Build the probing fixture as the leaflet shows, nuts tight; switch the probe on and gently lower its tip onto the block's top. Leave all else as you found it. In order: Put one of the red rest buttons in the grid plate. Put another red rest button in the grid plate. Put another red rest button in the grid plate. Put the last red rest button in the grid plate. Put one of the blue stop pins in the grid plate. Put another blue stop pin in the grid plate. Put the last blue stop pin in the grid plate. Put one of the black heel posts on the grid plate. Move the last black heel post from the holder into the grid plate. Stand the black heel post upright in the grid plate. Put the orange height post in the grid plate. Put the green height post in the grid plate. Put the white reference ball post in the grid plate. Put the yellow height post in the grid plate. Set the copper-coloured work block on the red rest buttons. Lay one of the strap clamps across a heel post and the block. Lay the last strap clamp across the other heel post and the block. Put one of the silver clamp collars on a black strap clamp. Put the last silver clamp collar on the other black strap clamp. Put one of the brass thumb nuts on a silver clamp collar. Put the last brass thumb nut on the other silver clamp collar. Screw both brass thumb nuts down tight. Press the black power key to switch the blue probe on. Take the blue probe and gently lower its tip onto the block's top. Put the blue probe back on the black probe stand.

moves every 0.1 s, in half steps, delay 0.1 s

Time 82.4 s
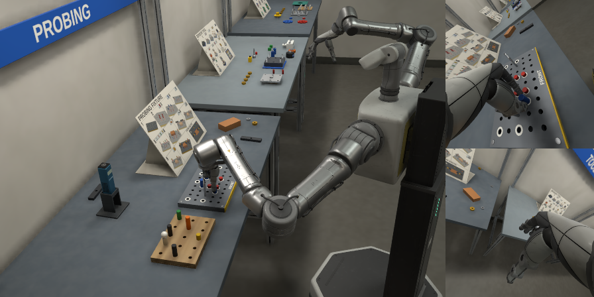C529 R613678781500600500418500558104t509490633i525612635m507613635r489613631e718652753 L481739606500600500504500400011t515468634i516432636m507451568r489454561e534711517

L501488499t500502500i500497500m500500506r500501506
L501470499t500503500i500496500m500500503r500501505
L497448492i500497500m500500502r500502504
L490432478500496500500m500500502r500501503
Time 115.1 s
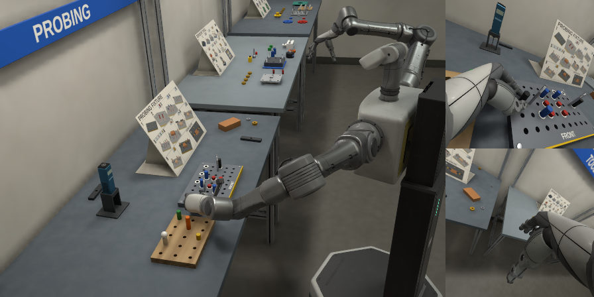C529 R613678781500600500418500558104t509490633i525612635m507613635r489613631e718652753 L469741591517551584598497482005t516464634i517435637m507453573r489455565e547667504

Lt500501500i500499499
Lt500501500i500498500
Lt499505500i499495500
Lt499504500m500500502r500501503
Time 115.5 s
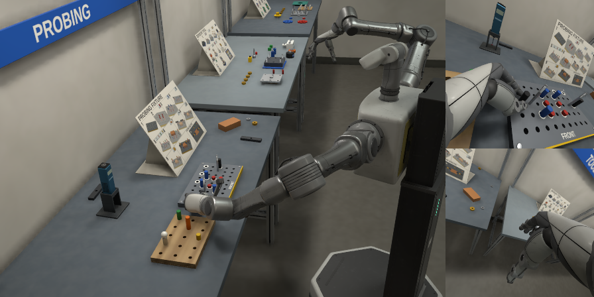C529 R613678781500600500418500558104t509490633i525612635m507613635r489613631e718652753 L469741591517551584598497482008t516466634i517433636m507453573r489455565e547668504

Lm500501504r500501505
Lt500499500m500500506r500501505
Lt500499500m500501504
Lm500500502r500501502
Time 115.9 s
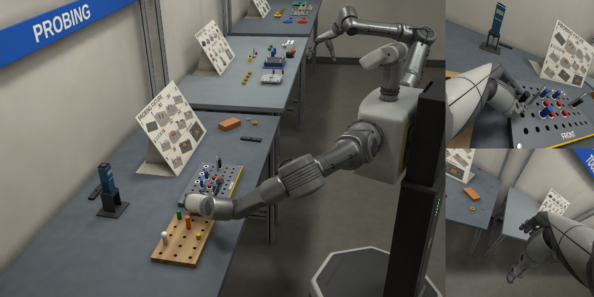C529 R613677781500600500418500558104t509490633i525612635m507613635r489613631e718652753 L469741591517551584598497482011t515468634i516429636m507453579r489457571e547668504

Lm500500501
hold
hold
Lm500500501
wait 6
L503482500
L503464500
L506446500
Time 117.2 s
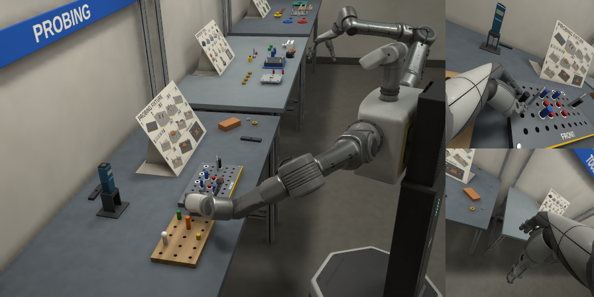C529 R613677781500600500418500558104t509490633i525612635m507613635r489613631e718652753 L469739591517551585598497482011t515468634i516429636m507453580r489457571e547662506

L504430501
L504418501
L504412501
L503416500
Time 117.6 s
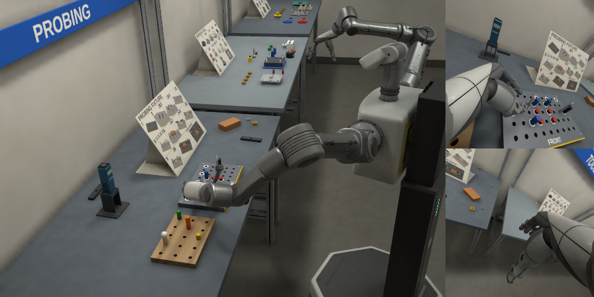C529 R613678781500600500418500558104t509490633i525612635m507613635r489613631e718652753 L470723591517551584598497482011t515468634i516430636m507453580r489457571e548640517

L503428500e514436545
L503446500e512454535
L503464500
L501480499
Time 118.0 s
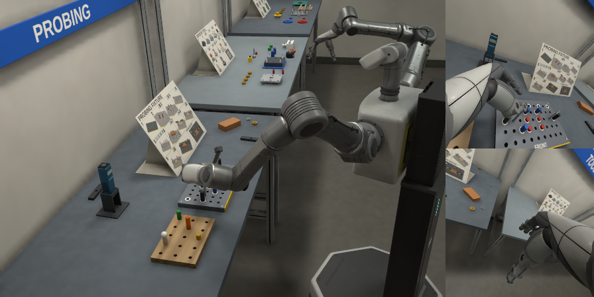C529 R613678781500600500418500558104t509490633i525612635m507613635r489613631e718652753 L470709591517551584598497482011t515468634i516430636m507453580r489457571e551629525

L501492499
hold
hold
hold
L496498496496498504500
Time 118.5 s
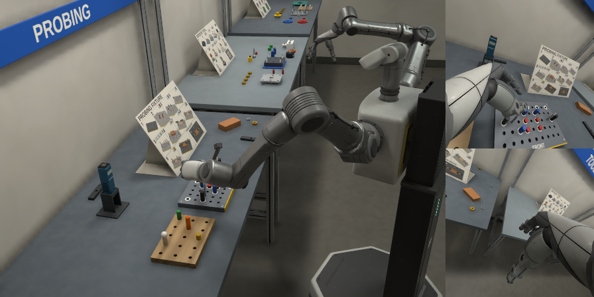C529 R613677781500600500418500558104t509490633i525612635m507613635r489613631e718652753 L470708591517551584598497482011t515468634i516430636m507453580r489457571e551629525

L487496488489496509500e505504491
L478494480484494515500e510506482
L472494472477492520500e514506478
L467492462470490521500e520506475
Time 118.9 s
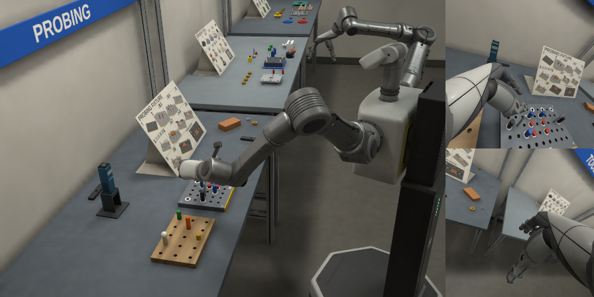C529 R613678781500600500418500558104t509490633i525612635m507613635r489613631e718652753 L465708587510560580599504485011t515468634i516430636m507453580r489457571e554629522

L464492454464488522500e521510471
L466492448460488520500e521514468
L470494443455490516500e522518466
L477494442454492512500e520524466
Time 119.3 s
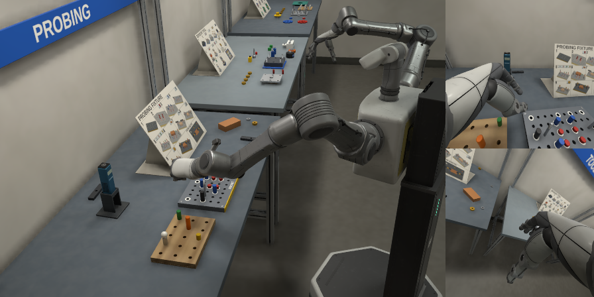C529 R613677781500600500418500558104t509490633i525612635m507613635r489613631e718652753 L457707576493579560598515490011t515468634i516430636m507453580r489457571e559632516

L486494441454494507500e517526467
L496496445453498501500e511528470
L506498452457502496500e507528474
L514496458460504493500e505526477
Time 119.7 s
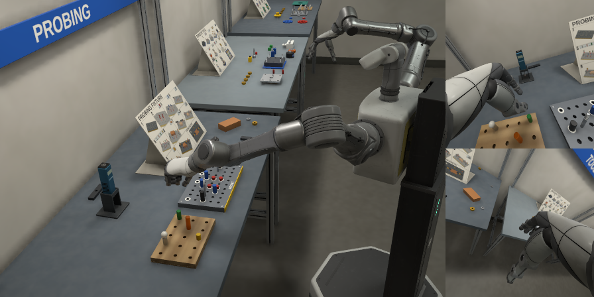C529 R613678781500600500418500558104t509490633i525612635m507613635r489613631e718652753 L454708563489595530598515488011t515468634i516430636m507453580r489457571e562637510

L518496465463506491500e501526482
L520498472470508489500e496524486
L519498479477508490500e495520490
L518496486483506492500e495514493
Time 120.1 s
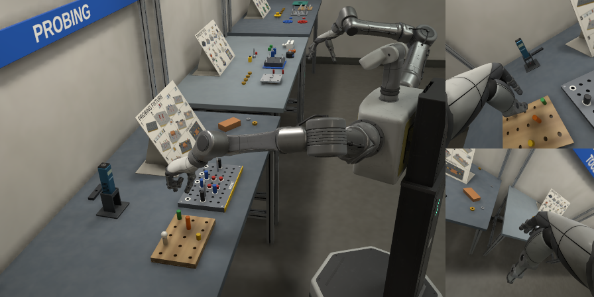C529 R613678781500600500418500558104t509490633i525612635m507613635r489613631e718652753 L458708555496600507598505480011t515468634i516430636m507453580r489457571e562641506

L512496492490504493500
hold
hold
L501514499
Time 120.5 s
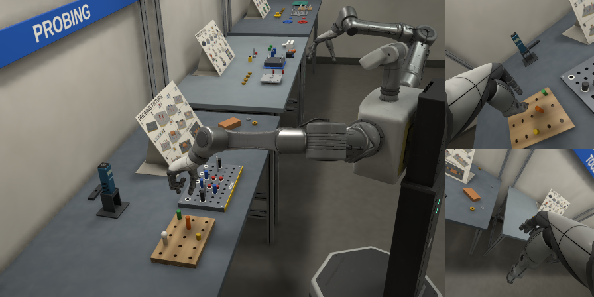C529 R613678781500600500418500558104t509490633i525612635m507613635r489613631e718652753 L460707553500600501597500478011t515468634i516430636m507453580r489457571e562642506

L503530497
L504548498499502501500
L503560500
L501566499
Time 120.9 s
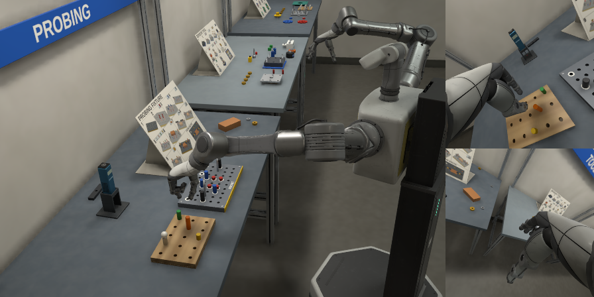C529 R613678781500600500418500558104t509490633i525612635m507613635r489613631e718652753 L460716553500600500597500477011t515468634i516430636m507453580r489457571e560644506

L501562499500500500500t500501500
L503548500t500503500i500498500
L503534500
L503516500
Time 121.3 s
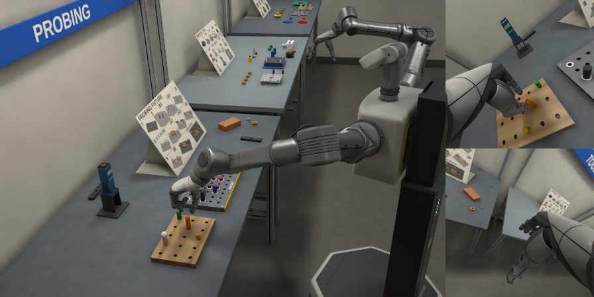C529 R613677781500600500418500558104t509490633i525612635m507613635r489613631e718652753 L460728553500600500597500477013t515470634i517429636m507453580r489457571e557646506

L503504497
L501498499
hold
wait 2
L501506499
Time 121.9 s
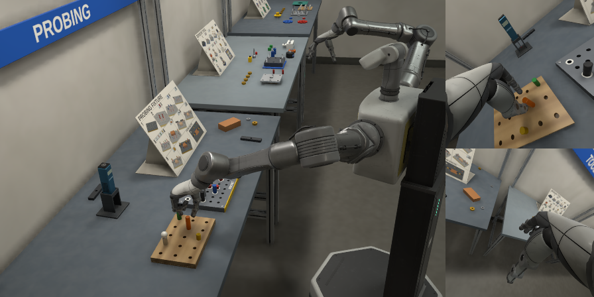C529 R613678781500600500418500558104t509490633i525612635m507613635r489613631e718652753 L460730553500600500597500477015t515471634i517428636m507453580r489457571e557647506

L501514499
L501518499
L501516499t501497500i500504500
L501512499t501494500i500507500
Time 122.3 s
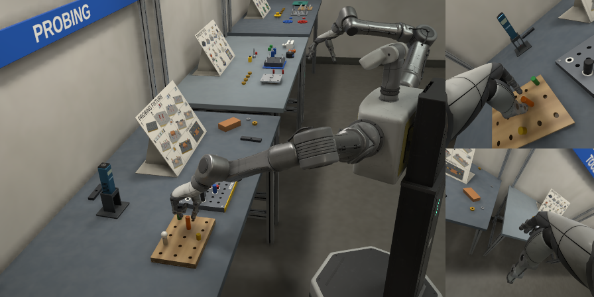C529 R613678781500600500418500558104t509490633i525612635m507613635r489613631e718652753 L459733553500600500597500477015t515471634i517428636m507453580r489457571e556648506

L503506500i500507500
Lt501495500i501506499
Li500503499
Lt500496499i501507498m500500499r500500499
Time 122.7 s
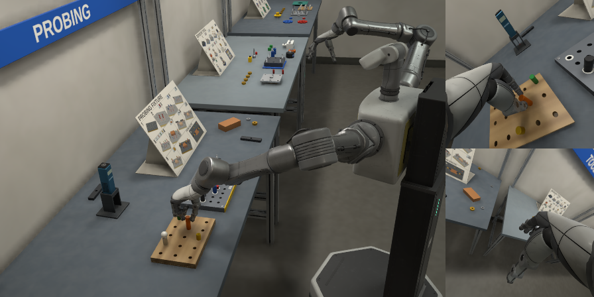C529 R613677781500600500418500558104t509490633i525612635m507613635r489613631e718652753 L460734553500600500597500477005t516465635i517435636m507453580r489457571e555648506

Lt500492497i501510497m500500497r500500497
Lt500494498i501507498m500500496
Lt500493498r500500497
L501496499t500493498i501506498m500500497r500500497
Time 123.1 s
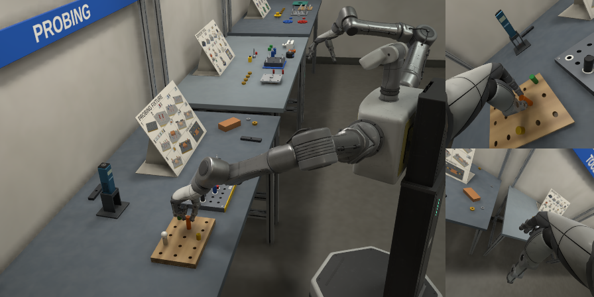C529 R613677781500600500418500558104t509490633i525612635m507613635r489613631e718652753 L460734553500600500597500477004t516465634i517437635m507453577r489457568e555648506

L501486499t500493498m500500497r500500497
L502474504t500493498i501507498m500500497r500500497
L505462518t500493498m500500497r500499497
L507454536t500492498m500500497
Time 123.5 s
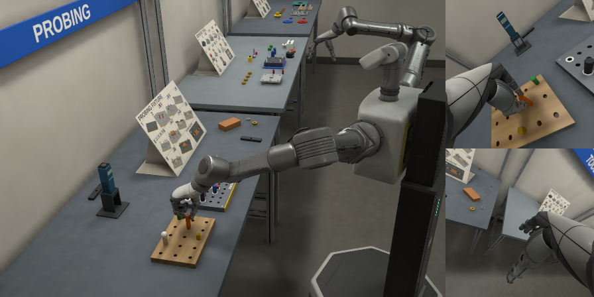C529 R613677781500600500418500558104t509490633i525612635m507613635r489613631e718652753 L460731554500600500597500477004t516465634i517437635m507453574r489457565e556647506

L507458563t500492498i501508498m500500497r500499498
L511470586t500491498m500500497r500499498
L512478597t501490497i502510497m500499497
L513482598t501489497i502511496r500499498
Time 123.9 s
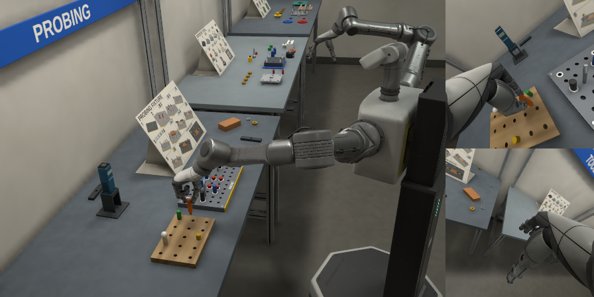C529 R613678781500600500418500558104t509490633i525612635m507613635r489613631e718652753 L461723569500600499597500477003t516464634i517437636m507453570r489455562e551651507

L513486601t501490497m500499498r500499499
L513488598t500490497i501510496r500498499
L512490600t501490497
L513492601t501489497i502510497
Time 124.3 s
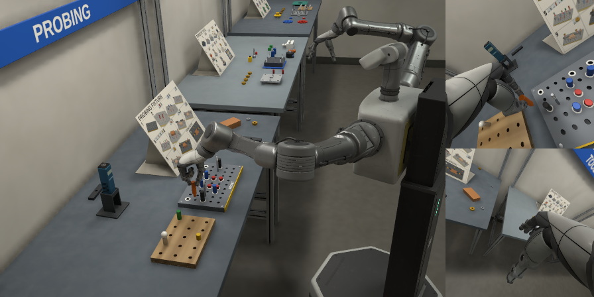C529 R613678781500600500418500558104t509490633i525612635m507613635r489613631e718652753 L464720591500600499597500477004t516464634i517438635m507451568r489454560e538663513

L513494601e429560554
L513496601e431554564
L513498598e434550573
L513500598e437548581
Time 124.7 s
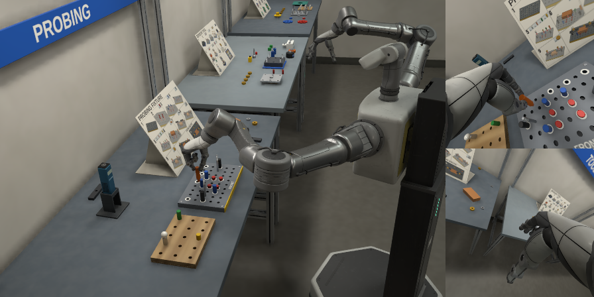C529 R613678781500600500418500558104t509490633i525612635m507613635r489613631e718652753 L466720614500600500597500477004t516464634i518437636m507452568r489453560e523675526

L515502600500500500500e442540588
L515506600
L513508598
L513514596
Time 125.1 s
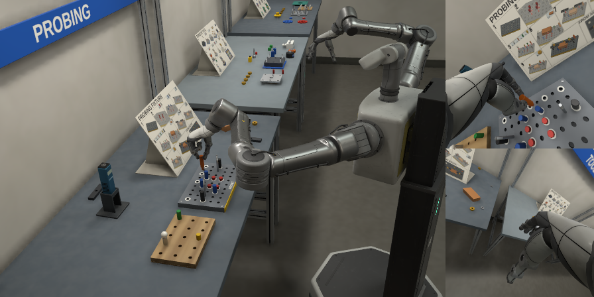C529 R613678781500600500418500558104t509490633i525612635m507613635r489613631e718652753 L469721636500600499597500477004t516464634i518437636m507452568r489453560e512684545

L511522586
L510530569
L506534541
L504532514
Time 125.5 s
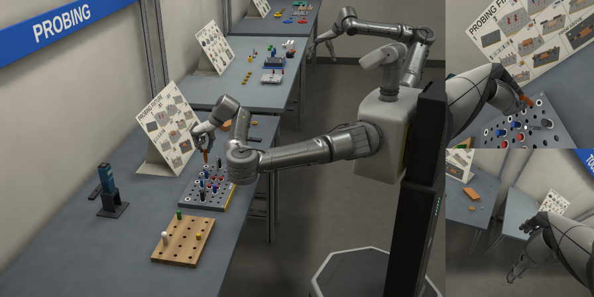C529 R613678781500600500418500558104t509490633i525612635m507613635r489613631e718652753 L471726654500600499597499477004t516464634i518437636m507452568r489453560e507690560

L501518501
hold
hold
L503500497
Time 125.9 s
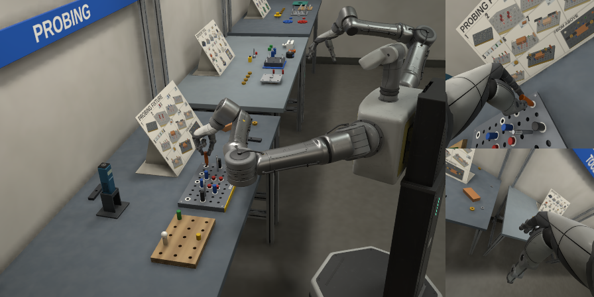C529 R613678781500600500418500558104t509490633i525612635m507613635r489613631e718652753 L471730655500600499597500477004t516464634i518437636m507452568r489453560e507692560

hold
hold
L500498497
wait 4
L500498497
hold
hold
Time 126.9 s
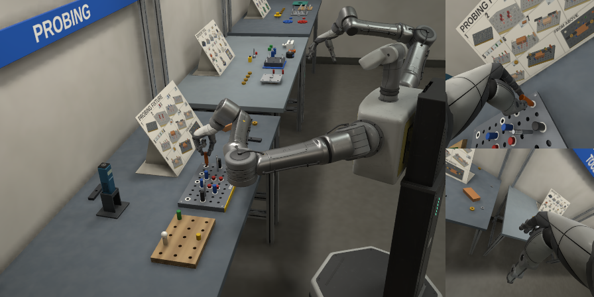C529 R613678781500600500418500558104t509490633i525612635m507613635r489613631e718652753 L471730654500600499597500477004t516464634i518437636m507452568r489453560e508692560

hold
L497500497
L494502497
hold
L499502499
